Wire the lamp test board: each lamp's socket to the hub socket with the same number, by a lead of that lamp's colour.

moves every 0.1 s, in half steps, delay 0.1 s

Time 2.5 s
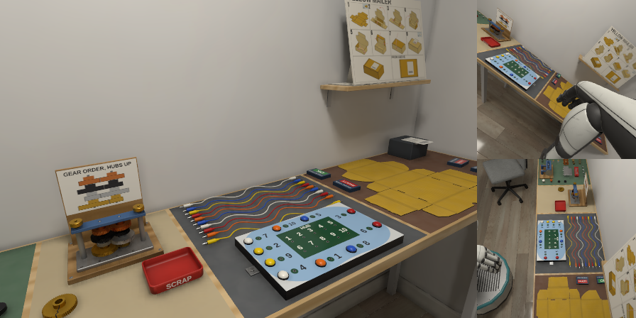C518 R661525364500600499448501585136t521485675i530648677m506649678r482650673l460647646e628451253

hold
Ri499500500m500497500
Ri497500500m500473498r500485502l500497502
Ri494500500m501438479r501441491l502469509
Ri493500499m502423446r502416458l509424494
Rm503445439r503430424l510414454
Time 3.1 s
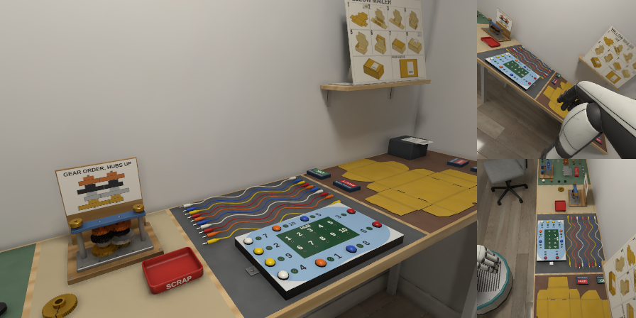C518 R661525364500600499448501585127t521485675i527648677m506617674r482626674l461638650e628451253

Rm502477457r501468434l507445436
Rr501494465l501486451
Rm500498491r501500492l500501482
Rm500500493r501500497l501500496
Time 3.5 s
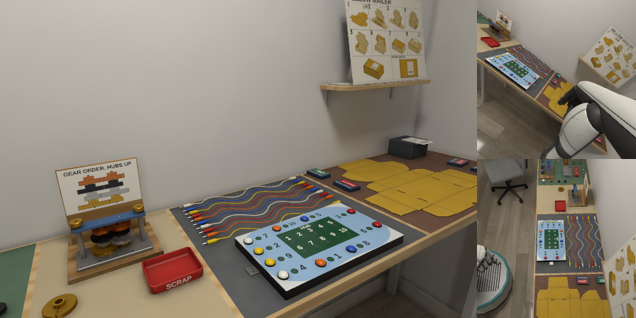C518 R662525364500600499448501586097t521484675i522643678m509562612r485557596l469554594e628451252

Rm500500495l501500497 B503502500
Rl501500497 B511507499
R497500501l501500497 B522514498
Rl501500497 B532521496
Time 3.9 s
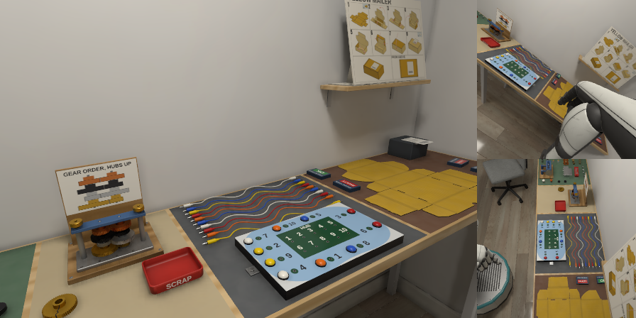C518 R660525365500600499448500586097t521484675i522643678m509562606r486557594l470555588e626451253

B541527496
B546531495
Rl500501499 B551534495
B552534495
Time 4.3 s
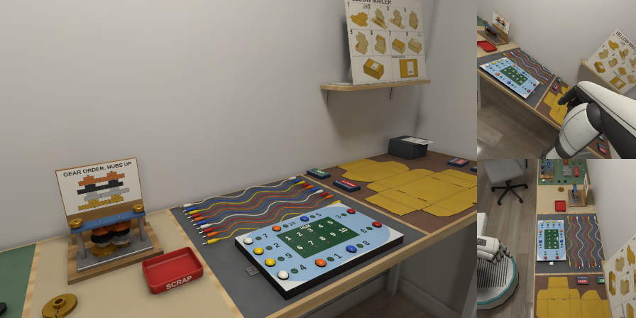C518 R643525374500600499449500586097t521484675i522643678m509562606r486557593l470555585e609451263

B551533495
B548531494
B543528495
B535523497
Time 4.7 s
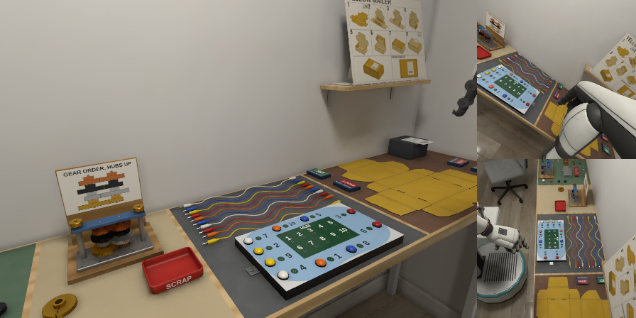C518 R621525386500600499451501587097t521484675i522643678m509562606r486557593l470556584e585451275

B525517498
B515510498
hold
hold
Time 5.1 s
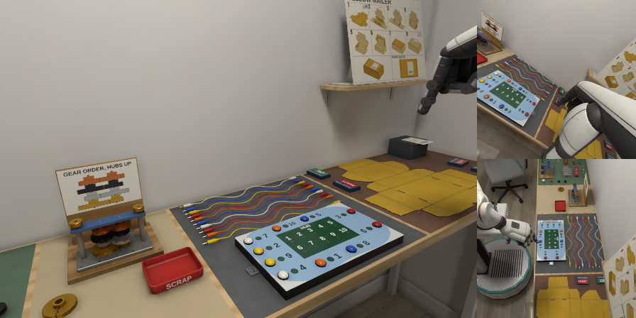C518 R609525392501600499451501587097t521484675i522643678m509562606r486557593l470556584e572451281

hold
hold
hold
R486498502499500502500t500504501i500498500
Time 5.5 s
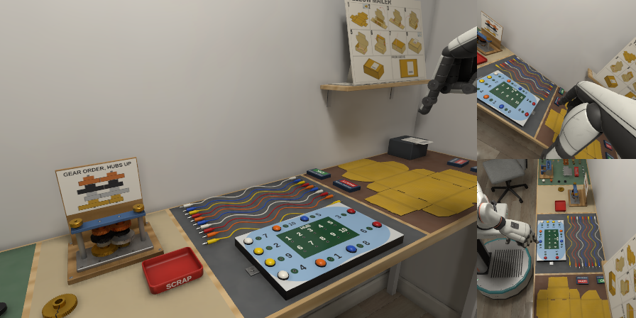C518 R610525392500600499451501587097t521484675i522643678m509562606r486557593l470556584e572451281

R468496506498498504500t500509501i500492500
R443494511496496507500t500514501i500492500
R422492516494496511500t500513501i500493499
R409492518494496511500t500512500i500492499
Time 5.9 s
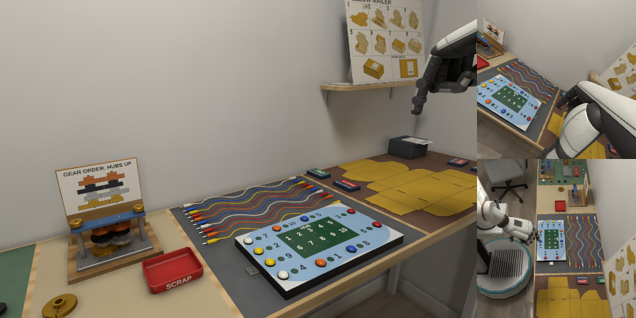C518 R603524393497600497450501587083t522494677i522634679m509562606r486557593l470556584e572451281

R402492519494494512500t500512500i500490500
R402490519494494512500t500511500i500489500
R405492518493496514500t500511500i500489500
R402494519494496515500t500510500i500489499
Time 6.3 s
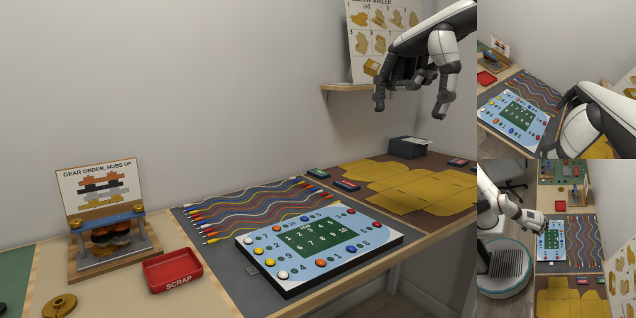C518 R582522397490599492447502585062t522509677i522623678m509562606r486557593l470556584e573451282

R402496519494496515500t500509498i499489491
R405496518494496515500t500508493i500488483
R402498519493494514500t500509486i501489480
R402498519494494512500t500508485i502490487
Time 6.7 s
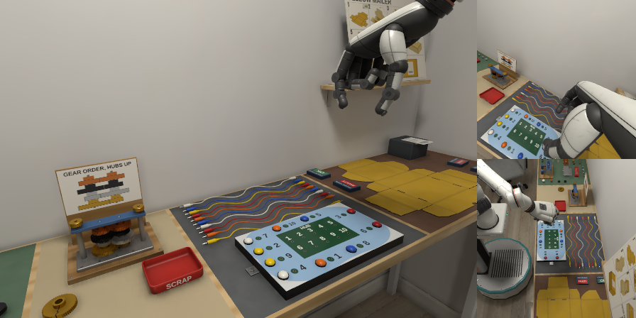C518 R560521402481597486444501583041t522521674i522606669m509562606r486557593l470556584e574451286

R405500518495496513500t500503491i502490495
R407500519494496515500t501506491i501490500
R417500518494496512500t502511494i500495500
R437498513495498509500t502511495i501495500
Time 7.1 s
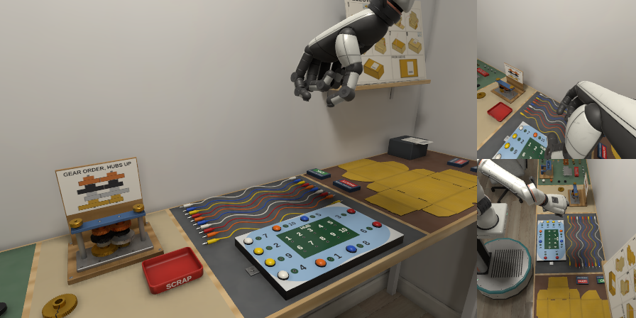C518 R539521406473594479440501580026t522530660i524594657m509562605r486557593l470556584e574452293

R461498507498500508500t502508498
R483498502
hold
Rt500501500
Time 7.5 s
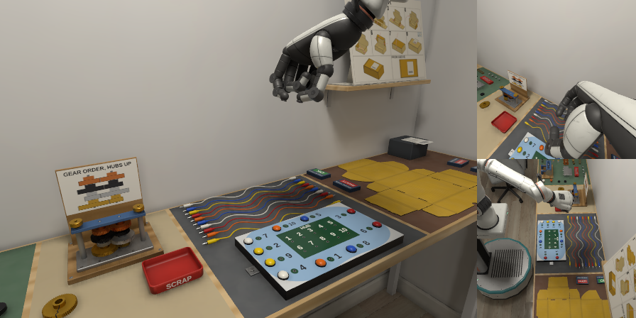C518 R528521408470592476439501579013t525541654i525589657m509562605r486557593l470556584e573453298

Rt500501500
Rt500502500
Rt500499500i500498499
Rt500502499i500496498m500500498r500501499l500500499
Rt500501500i500499499m500501500r500500501l501500500
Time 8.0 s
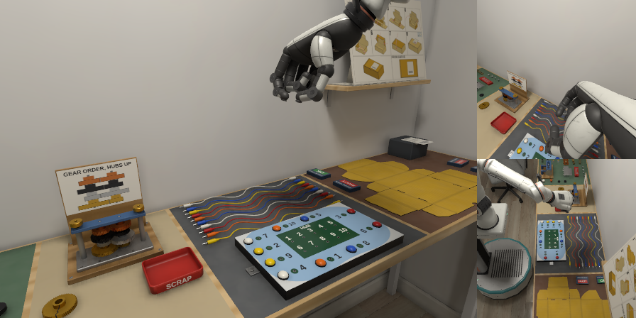C518 R529521408469592476439500580011t525543654i525589657m509562605r486557593l470556584e573453297

Rt500503499i500498499m500500499r500500499l501500499
Rt500501501i500501501m500500502r500500501l500500501
Rt500501500i500499500m500500501l500499500
R502498496t500500501i500501501l500500501
hold
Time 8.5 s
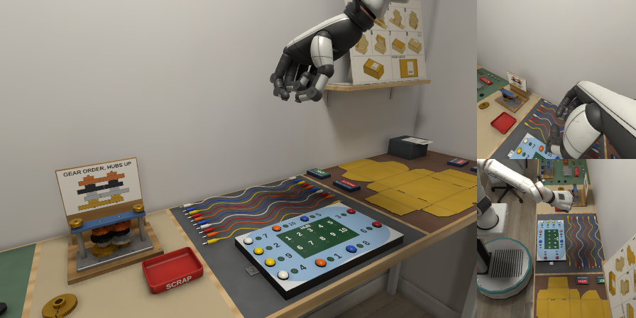C518 R529521408469592476439500580008t525545654i525587656m509561605r486557594l470555585e573453297

hold
hold
R501500498
R501508498e499510502
R501518498e499520502
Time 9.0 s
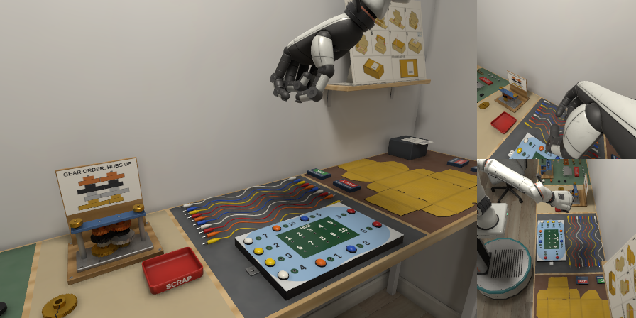C518 R529521408469592476439500580009t525545655i525588657m509562605r486557594l470555585e573452297

R501528498e500530500
R501534498e500536500
R501544498e499542502
R500552500e501542503
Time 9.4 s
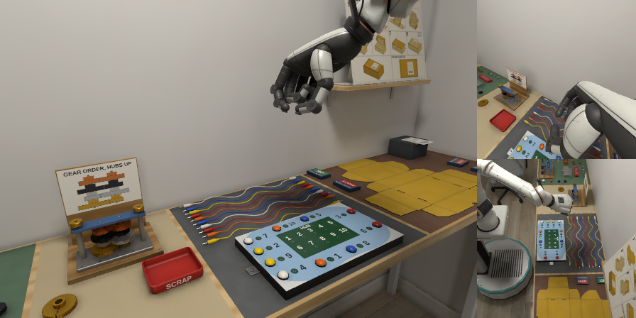C518 R529529408469592476439500580009t525545655i525588657m509562605r486557594l470555585e573458297

R501548498e499542502
R501540498e500542500
R501536498e500542500
R501540498e500542500
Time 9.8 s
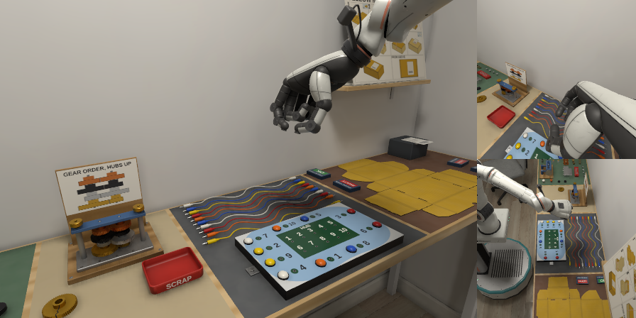C518 R529539408469592476439500580009t525545655i525588657m509562605r486557594l470555585e573468297

R501540498e500540500
R501538498e500540500
R501538498e500540500
R501538498e500540500
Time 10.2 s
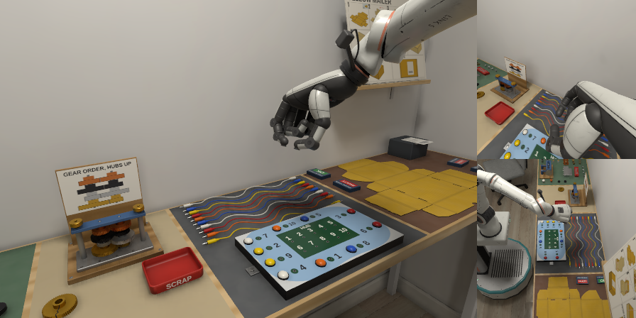C518 R529548408469592476439500580009t525545655i525588657m509562605r486557594l470555585e573477297

R501540498e500540500
R501538498e500540500
R501538498e500540500
R501540498e500540500
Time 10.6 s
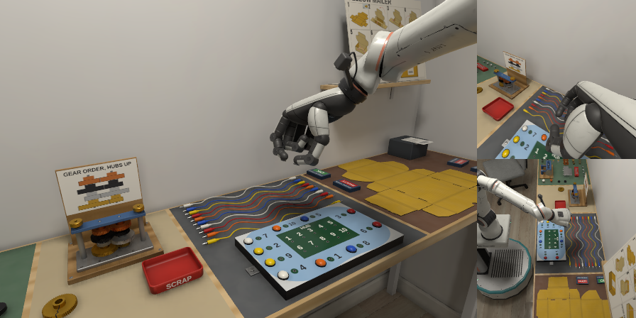C518 R529557408469592476439500580009t525545655i525588657m509562605r486557594l470555585e573486297

R498536499e500540500
R498538499e500542500
R501540498e500542500
R503540499e500540500
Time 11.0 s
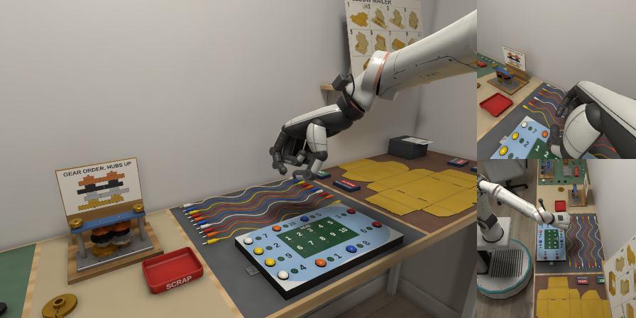C518 R529566408469592476439500580009t525545655i525588657m509562605r486557594l470555585e573495297

R501538498e500540500
R501538498e500540500
R501538498e500540500
R501532498e500540500
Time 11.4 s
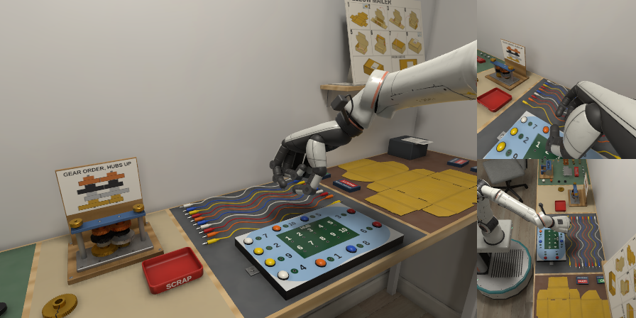C518 R529575408469592476439500580009t525545655i525588657m509562605r486557594l470555585e573503297

R501522498e500538500
R501512498e500524500
hold
hold
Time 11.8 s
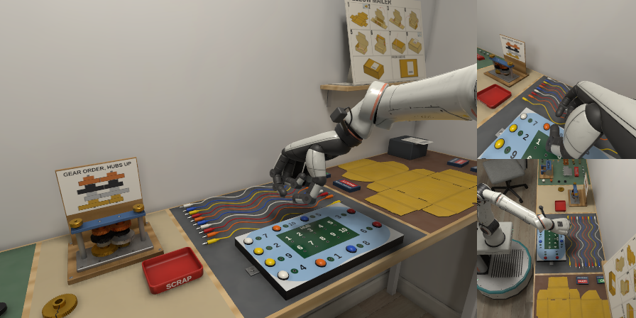C518 R529579408469592476439500580009t525545655i525588657m509562605r486557594l470555585e573511297

hold
hold
hold
R502502501500504500500
R505502503500512500500
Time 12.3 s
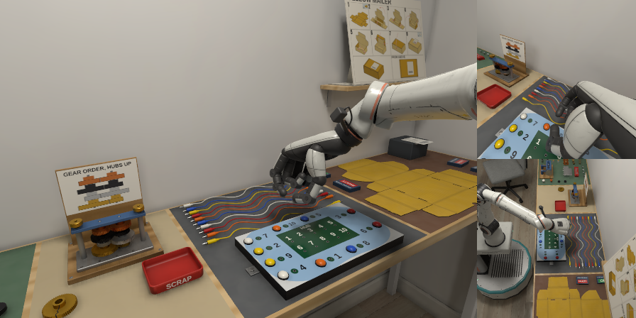C518 R529579408469592476440500580009t525545655i525588657m509562605r486557594l470555585e573511297

R510502503501522498500
R513502505503530499500
R516500508503534499500
R519500512502538496500
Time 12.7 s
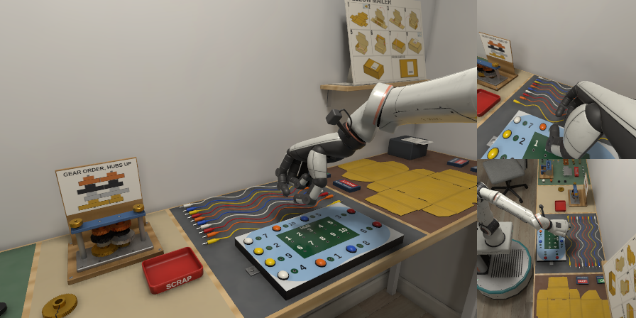C518 R531580409465592483455500589009t525545655i525588657m509562605r486557594l470555585e573510292

R519500515502538496500
R522498514502538496500
R522498514502538496500
R519498515502538496500
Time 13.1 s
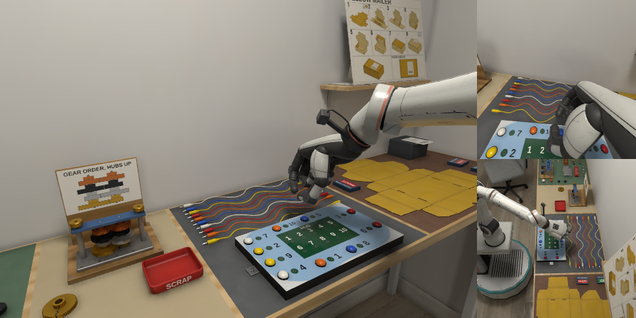C518 R535580413464593493483500598009t525545655i525588657m509562605r486557594l470555585e573510284

R519498515502536496500
R519500515500536496500
R519498515500538496500
R519500516500538496500
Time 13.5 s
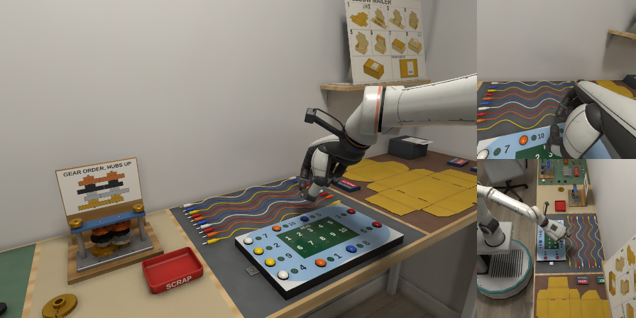C518 R540580417465594504511500599009t525545655i525588657m509562605r486557594l470555585e573510280

R519500516500536496500
R519502516499536497500
R519502515499538497500
R519502516498538495500
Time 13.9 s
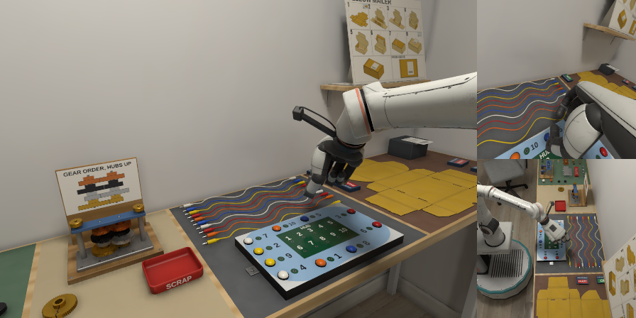C518 R544580421469594513538500592009t525545655i525588657m509562605r486557594l470555585e573510280

R519502516498538495500
R520502517497538496500
R519504516497536496500
R518504518497538496500
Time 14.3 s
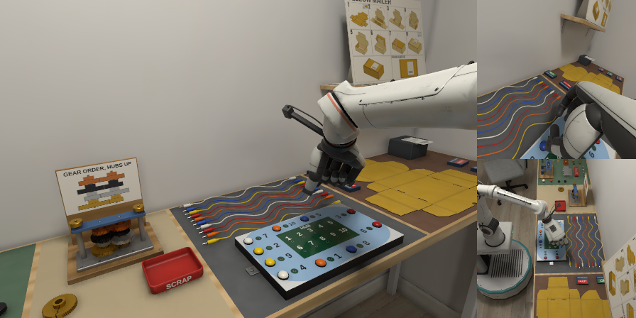C518 R549581425475595519563500578009t525545655i525588657m509562605r486557594l470555585e573510284

R518506518497538496500
R520506517497538496500
R520506517497538496500
R519506519496538498500
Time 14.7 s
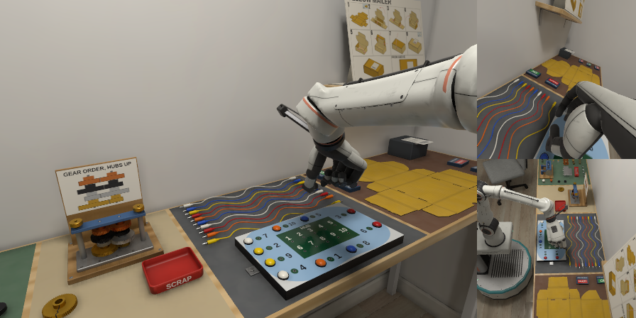C518 R553582429483596524582500557009t525545655i525588657m509562605r486557594l470555585e570510292

R518508518496538498500
R518508518496538498500
R519508519496536498500
R519510519496536498500
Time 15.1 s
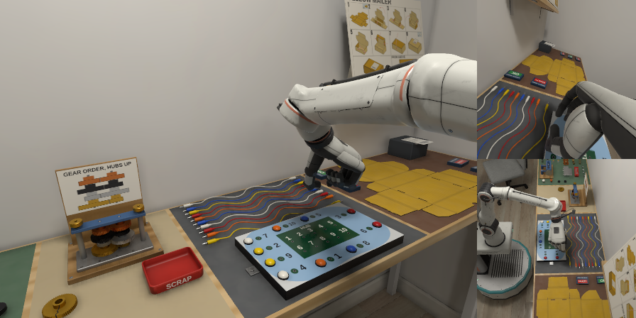C518 R558583434491596526595500531009t525545655i525588657m509562605r486557594l470555585e566512303

R520510517496538498500
R520508517496538498500
R519508519496536500500
R519508519497538501500
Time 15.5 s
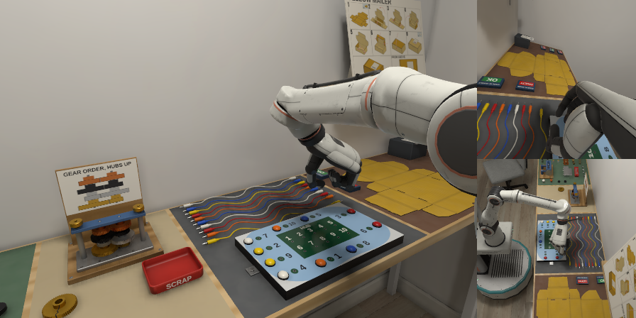C518 R562585438499597525600500503009t525545655i525588657m509562605r486557594l470555585e562517316

R519508519497538501500
R519510519496536500500
R519514516496536500500
R515520515497536501500
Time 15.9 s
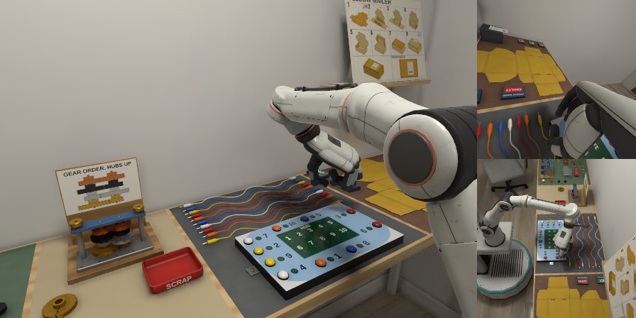C518 R567587442505597522597500475009t525545655i525588657m509562605r486557594l470555585e559525330

R509532509497534501500
R504540505497532501500
R502534501498526499500
R503520499498516499500
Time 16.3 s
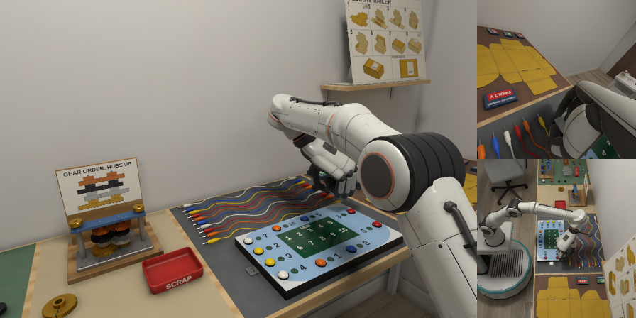C518 R568594444510598519587500451009t525545655i525588657m509562605r486557594l470555585e557536343

R501510498
hold
hold
hold
hold
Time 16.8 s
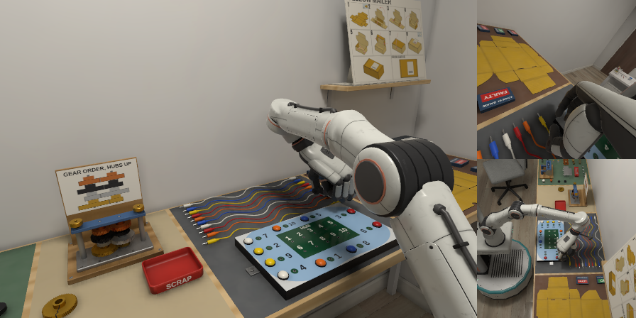C518 R568596444511598518585500447009t525545655i525588657m509562605r486557594l470555585e556539346

R507500508500502500500
R510504519500504500500
R514514525
R514518525502502501500
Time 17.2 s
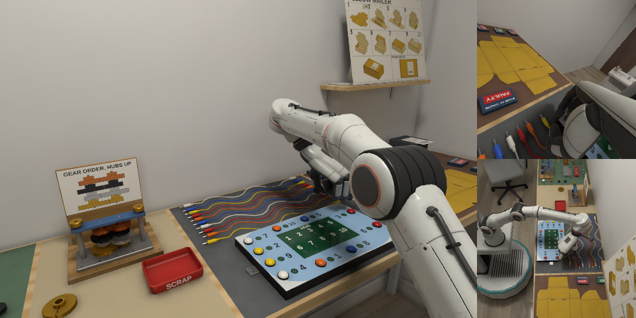C518 R570597447512598517584500446009t525545655i525588657m509562605r486557594l470555585e556542349

R510520516502502501500
R503520506
R500518500
R501516498
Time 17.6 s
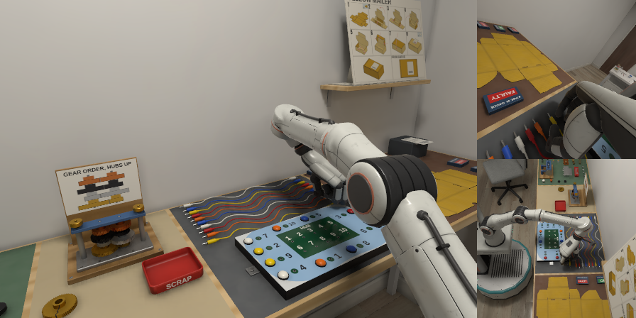C518 R572602450511598517583500445009t525545655i525588657m509562605r486557594l470555585e557547353

R501512498
R500508500
hold
hold
hold
